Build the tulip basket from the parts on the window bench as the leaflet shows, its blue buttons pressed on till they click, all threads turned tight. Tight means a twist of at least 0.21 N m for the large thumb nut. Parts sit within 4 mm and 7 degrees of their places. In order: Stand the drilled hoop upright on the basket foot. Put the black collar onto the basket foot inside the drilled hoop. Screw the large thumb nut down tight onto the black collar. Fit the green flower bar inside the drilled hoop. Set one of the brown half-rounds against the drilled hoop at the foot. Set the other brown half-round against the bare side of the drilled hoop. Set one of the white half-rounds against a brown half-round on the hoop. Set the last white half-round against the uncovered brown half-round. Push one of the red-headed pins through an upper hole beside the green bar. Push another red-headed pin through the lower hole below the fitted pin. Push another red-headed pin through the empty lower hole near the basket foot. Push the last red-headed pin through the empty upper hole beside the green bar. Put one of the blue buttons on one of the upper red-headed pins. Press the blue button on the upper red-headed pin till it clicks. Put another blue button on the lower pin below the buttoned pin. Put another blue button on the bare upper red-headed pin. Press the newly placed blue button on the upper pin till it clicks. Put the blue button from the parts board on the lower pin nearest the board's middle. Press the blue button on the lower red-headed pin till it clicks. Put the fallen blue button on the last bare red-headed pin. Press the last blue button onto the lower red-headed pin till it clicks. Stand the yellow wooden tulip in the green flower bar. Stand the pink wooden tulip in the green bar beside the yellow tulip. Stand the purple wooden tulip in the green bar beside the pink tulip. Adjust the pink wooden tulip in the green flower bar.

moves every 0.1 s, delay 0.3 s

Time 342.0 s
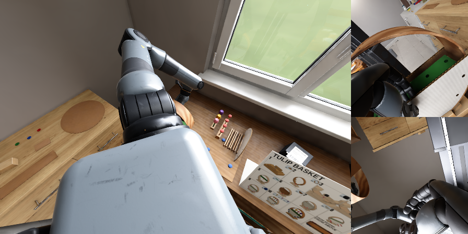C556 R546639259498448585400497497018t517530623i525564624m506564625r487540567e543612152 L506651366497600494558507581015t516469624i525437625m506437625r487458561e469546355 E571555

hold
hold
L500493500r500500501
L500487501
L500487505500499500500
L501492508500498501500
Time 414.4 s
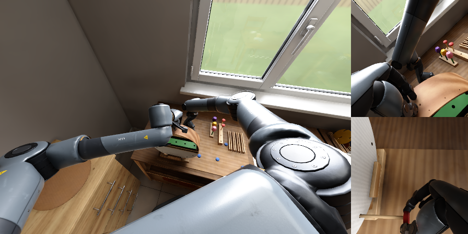C551 R533681361533569435438568540007t516531623i525563624m506544563r486543557e566574325 L505618334501600501463501407005t517464623i524443624m506442624r487460567e412574274 E478551

hold
hold
R498500493e505494501
R496500486e509491501
R496501481e512491500 Lt500508502
R495501477 Lt500508503
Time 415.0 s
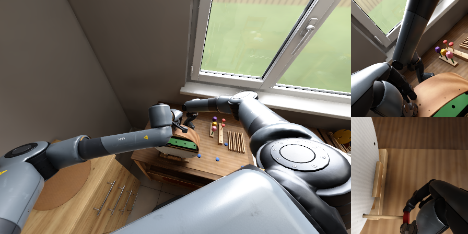C551 R532681360533569435438568540007t516531623i525563624m506544563r486543557e567573325 L505618334501600501463501407005t517464623i524443624m506442624r487460567e411574274 E478551

R495500477
R495500480
R496501485
R497501490
hold
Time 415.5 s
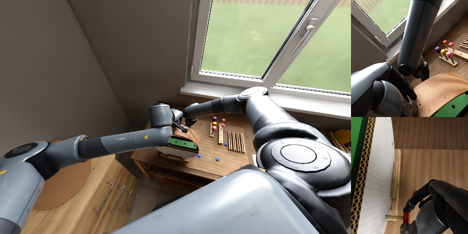C551 R530681348533569435438568541007t516531623i525563624m506544563r486543557e574568325 L505618334501600501463501407004t517463624i524443624m506442624r487460567e411574274 E478551

hold
Lt500510501
hold
hold
hold
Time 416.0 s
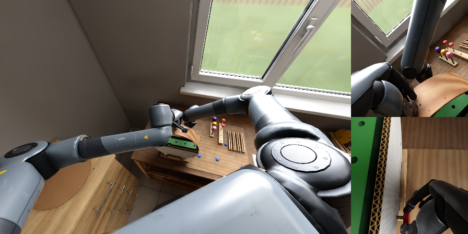C551 R529681345533569435438568541007t516531623i525563624m506544563r486543557e575568325 L505618334500600501463501407004t517463624i524443624m506442624r487460567e411574274 E478551

R500500500
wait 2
R499501498
R498501495
R499501495
hold
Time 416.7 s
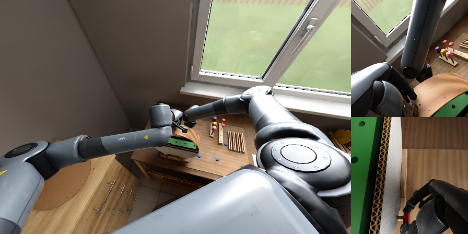C551 R529681345533569435438568541007t516531623i525563624m506544563r486543557e575568325 L505618334500600501463501407005t517464623i524443624m506442624r487460567e411574274 E478551

hold
hold
hold
Rt503511497i499490497
Rt501500500i500499500
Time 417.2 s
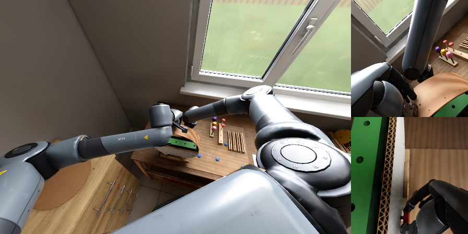C551 R529681343533569435438568541007t516531623i525563624m506544563r486543557e576567325 L505618334500600501463501407005t517464623i524443624m506442624r487460567e411574274 E478551

Rt500499500i500501500
Rt500499500i500501500
Rt500498500i500502500
Rt500498500i500502500
Rt501492500i501506500m500499504r500499504 Lt500509502
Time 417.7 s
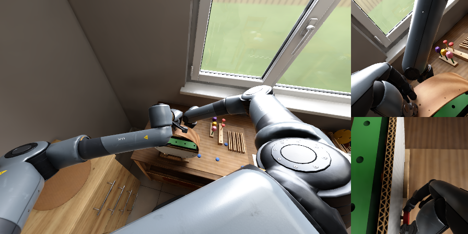C551 R529681343533569435438568540010t516529623i525565625m506544563r486543557e576567325 L505618334500600501463501407005t517464623i524443624m506442624r487460567e411574274 E478551

Rm500499507r500499505
Rt501493501m500499507r500499505
Rt501495501m500500506r500499505 L499510499
R500498504t501495501m500501505r500499504 L499504499t500508502
R500495511t502495501r500499504 L499493499
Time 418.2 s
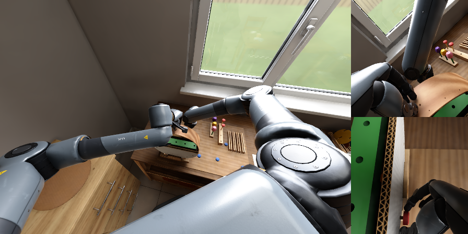C551 R529681343533569435438568540017t516523623i526571625m506543569r487542561e575567325 L505618334500600501463501407005t517464623i524443624m506442624r487460567e411574274 E478551

R500492517t501498500r500499502 L500480500
R502489517501500501500t500501500 L501469502501500498500t500498500
R506485514502500502500t499502500 L500463503501499496500t500494499
R511479509503499504500e515482499 L500457505501499495500e495482504
R512478505503499504500t500501500 L500458506501499495500t500496499
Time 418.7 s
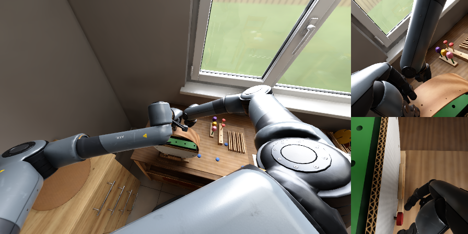C551 R529678348532569435438568540023t517518624i526572625m506544575r487540566e575567325 L505612333501600500463500407012t517471625i524443624m506442624r487460567e411571274 E478551

R511482505503499503500t500501500 L500466505501499495500
R507489503502499502500 L500479503
R503495502 L499491501500499499500
hold
hold
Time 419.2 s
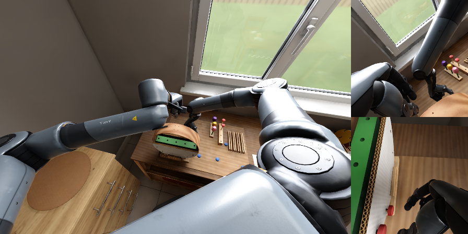C551 R534668353529574439434561543021t517520624i526572625m506544575r487540567e582559324 L505592336509600502465505407005t517465624i524443624m506442624r487460567e409565276 E478551

hold
hold
R500500499
L499501500
R500500499
hold
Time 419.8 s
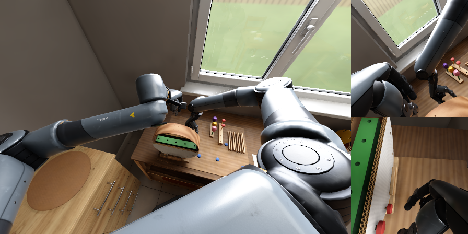C551 R534668353529574440433561543021t517520624i526572625m506544575r487540567e583559324 L505591336510600502465505406005t517465624i524443624m506442624r487460567e409564276 E478551

L500500500
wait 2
R500504500e500504500 L500505500e500504500
R500512500e500512500 L500512500e500512500
R500520500e500520500 L500520500e500519499
R500525500e498523500 L500525500e500522499
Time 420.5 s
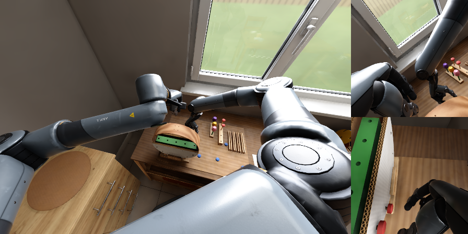C551 R534668353529574440433561543021t517520624i526572625m506544575r487540567e583559323 L505592336510600502465505406005t517465624i524443624m506442624r487460567e409565276 E478551

R500523500e499521500 L500523500e499521499
R500521500e500520500 L500521500e500521500
R500519500e500520500 L500519500e500521500
R500519500e500519500 L500519499e500520500
R500516500e502517500 L500515500e499517500
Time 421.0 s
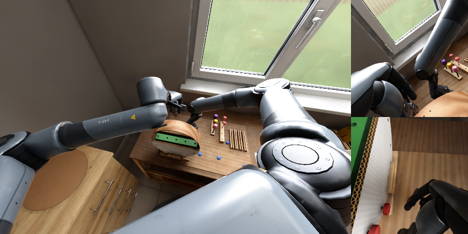C551 R534670352529574440433561543021t517520624i526572625m506544575r487540567e582561323 L505593336510600502465505406005t517465624i524443624m506442624r487460567e409567275 E478551

R500509500e503511500 L500509500e499512501
hold
hold
hold
hold
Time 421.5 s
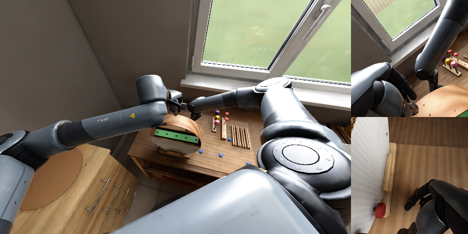C551 R534667352529574440433561543021t517520624i526572625m506544575r487540567e583558323 L505591336510600502465505406005t517465624i524443624m506442624r487460567e409564276 E478551

R501499500501500500500
R510493503506499500500
R521485507512498500500
R530477510517498498500
R534470512521498495500
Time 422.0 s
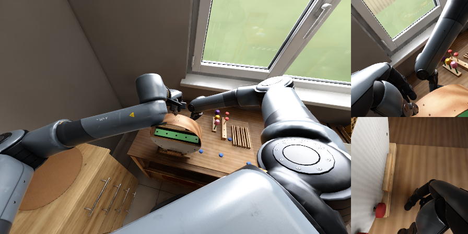C551 R535667353529575441433560544021t517520624i526572625m506544575r487540567e585556323 L505591336510600502465505406005t517465624i524443624m506442624r487460567e409564276 E478551

R534468512524499493500
R532470511525499493500
R530474509526498493500
R530478506526497493500
R529481505526495494500
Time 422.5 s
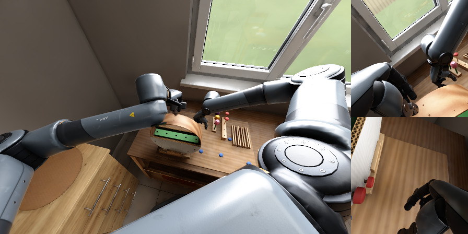C551 R552653360537589474436545562021t517520624i526572625m506544575r487540567e603541310 L505591336510600502465505406005t517465624i524443624m506442624r487460567e409564276 E478551

R529485505526493494500
R529490504525492495500
R528494503524491497500
R528497504522489498500
R528501504520488499500
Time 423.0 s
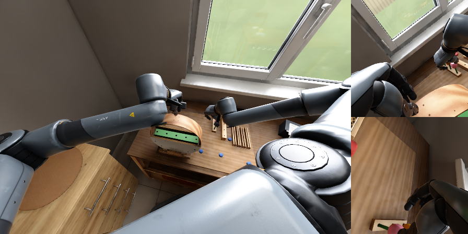C551 R567641365547586521433519572021t517520624i526572625m506544575r487540567e613535295 L505591336510600502465505406005t517465624i524443624m506442624r487460567e409564276 E478551

R528504505518487500500
R528507506517485501500
R528510508516483503500
R528514509513482504500
R526517512510482505500
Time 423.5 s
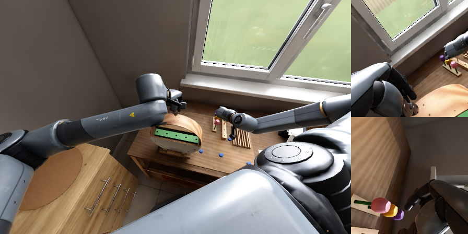C551 R582640368539569561419495558021t517520624i526572625m506544575r487540567e616534290 L505591336510600502465505406005t517465624i524443624m506442624r487460567e409564276 E478551

R520517514507485504500e497527511
R513515514503489503500e497525509
R507509508501495502500
hold
hold
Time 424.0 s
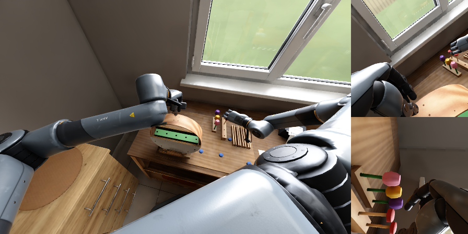C551 R595648375513556582406479529021t517520624i526572625m506544575r487540567e614547295 L505592336510600502465505406005t517465624i524443624m506442624r487460567e409564276 E478551

hold
hold
hold
R501505511500499499500
R501509521
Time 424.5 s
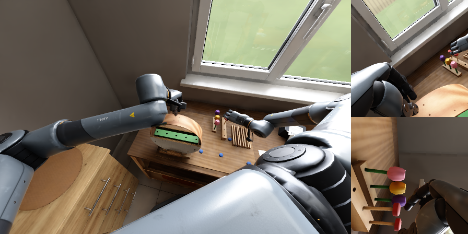C551 R596649377510556582406478526021t517520624i526572625m506544575r487540567e614548295 L505592336510600502465505406005t517465624i524443624m506442624r487460567e409564276 E478551

R501511522
R501510516
R501506508
hold
hold
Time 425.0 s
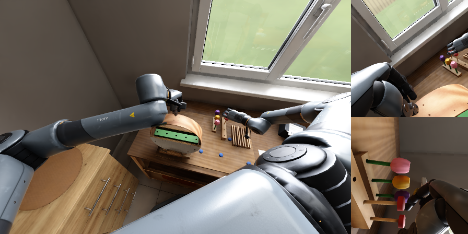C551 R596653384509556582406479525021t517520624i526572625m506544575r487540567e611555299 L505592336510600502465505406005t517465624i524443624m506442624r487460567e409564276 E478551

hold
Rt500503500i500498500
Rt500509500i499493500
Rt500511500i499489500
Rt500503499i500498499
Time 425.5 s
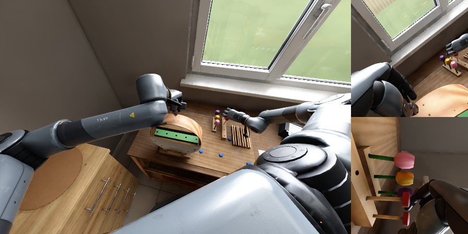C551 R596654386510556582406479525021t517521624i526572625m506544575r487540567e611555300 L505592336510600502465505406005t517465624i524443624m506442624r487460567e409564276 E478551

Rt501510497i499491497m500500498r500500498
Rt502518494i499484494m500500497r500500497
R500497500t502522493i498479493m500500497r500500497
R500486500m500500497r500500497
R500474500m500500497r500500497 L500500499
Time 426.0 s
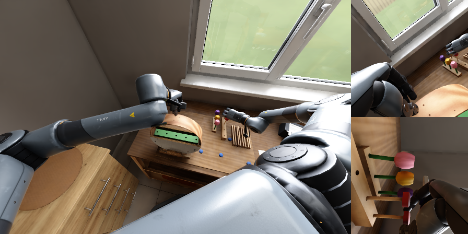C551 R596654386510556582406479525008t517530623i525564624m506544574r487540565e611555300 L505592336510600502465505406005t517465624i524443624m506442624r487460567e409564276 E478551

R500466499t504520493m500500497r500500497 L500500498500500501500
R500460499m500500497r500500497
R497451499499501501500m500500497 L500501499
R490446497498503503500m500500497r500501497 L500501499500500501500
R473450495496506504500
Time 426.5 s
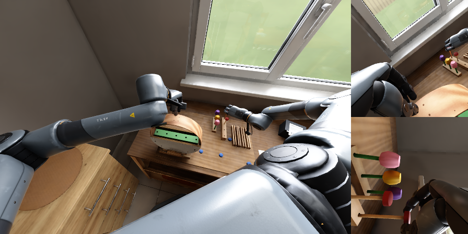C551 R597642385510556582406479526006t514531623i525563624m506544569r487540561e614543295 L505592336509600502465505406005t517465624i524443624m506442624r487460567e409564276 E478551

R456462493493509505500t506520494i498480492m500500497 L499500498500500501500
R445481494488509506500m500501498r500501499 L499501498
R440499496485507506500 L500501498500500501500
R441512499482504506500
R443519501480502506500 L501501500499501501500
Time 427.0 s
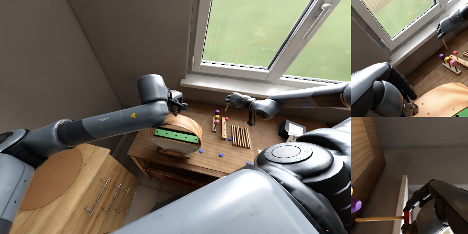C551 R583619383515564576411476538006t515531623i525563624m506544564r487541557e615526286 L505592335507600502465504406005t517465624i524443624m506442624r487460567e409564277 E478551

R445522503479501506500 L501501499499501502500
R447524504478500506500 L500500498
R449525504477498506500 L500500498500500501500
R450526505477496507500 L499500499500500501500
R453527505476495508500 L500500499500500501500
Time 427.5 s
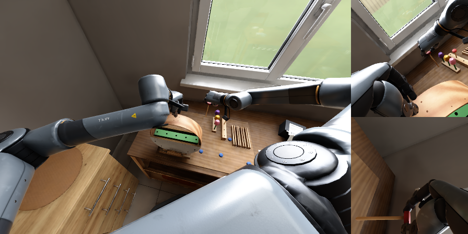C551 R551628382511588546416483551006t515531623i525563624m506545563r487542557e612538298 L505592334505600501464502407005t517465624i524443624m506442624r487460567e410563277 E478551

R454527506476495509500 L501501499500500501500
R455528505476495510500t507520493r500501500 L501501499500500501500
R457528504476494510500 L499500499499500501500
R459527503477494511500 L499500499499500501500
R461525502479495512500 L500500499500500501500
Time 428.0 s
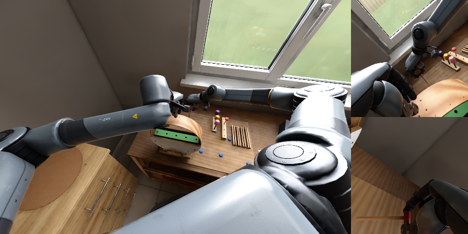C551 R524643384495600503413495550006t515531623i525563624m506545563r487542557e597563313 L505593334503600501464502407005t517465624i524443624m506442624r487460567e410563277 E478551

R465523498481496511500
R470520494484497511500 L500500499500500501500
R475516491487499510500
R480511488490500508500 L500500499
R487507489494500505500 L500501499
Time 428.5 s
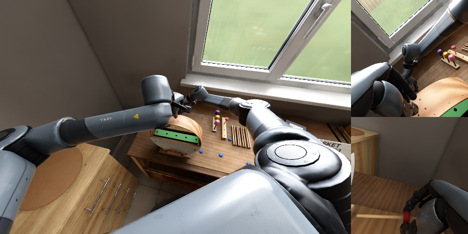C551 R503656383476589461410495543007t517531623i525563624m506545563r486543557e565583320 L505593333501600500465501407005t517465624i524443624m506442624r487460567e411562278 E478551

R495504494
hold
hold
hold
hold
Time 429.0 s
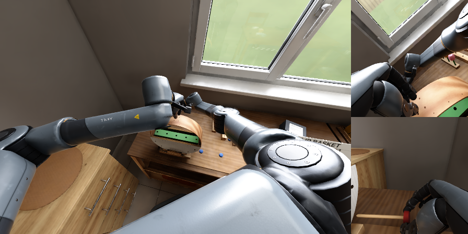C551 R495660378467580450410490543007t517531623i525563624m506545563r486543557e553588319 L505593333501600500465500407005t517465624i524443624m506442624r487460567e411562278 E478551

hold
hold
R500500498499501500500 L501506500500500501500
R500501496 L500513499
R501501495499501501500 L500514499
R501501495 L500511499
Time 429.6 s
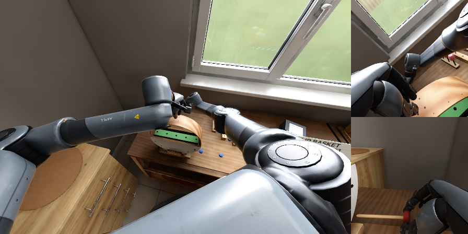C551 R495661378467580450410491543007t517531623i525563624m506545563r486543557e554588319 L505594333500600500465500406005t517465624i524443624m506442624r487460567e411563278 E478551

R500501495499501500500 L500509499
R500501495499501500500 L500508499
R501501497499501500500 L500509500
hold
hold
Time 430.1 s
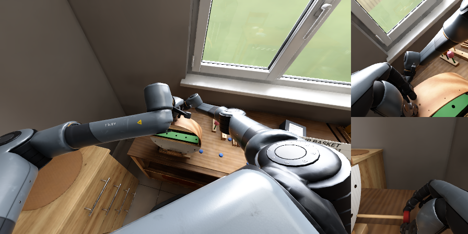C551 R495661375466579449411491545007t517531623i525563624m506545563r486543557e560588318 L505599333500600501464501407005t517464624i524443624m506442624r487460567e411565278 E478551

hold
hold
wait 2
R500501502 Lt502501500
R500501503
hold
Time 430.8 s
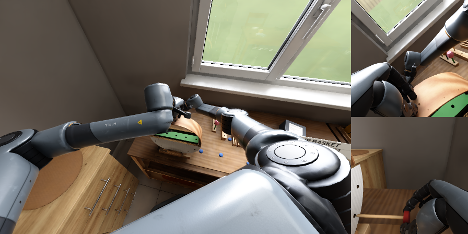C551 R495661375466579449412491546007t517531623i525563624m506545563r486543557e561588319 L505599333500600500464500407004t516463623i524443624m506442624r487460567e411565278 E478551

Lt502501501i500499500
hold
hold
R500502498
R499503494
R499502493 Lt501502501
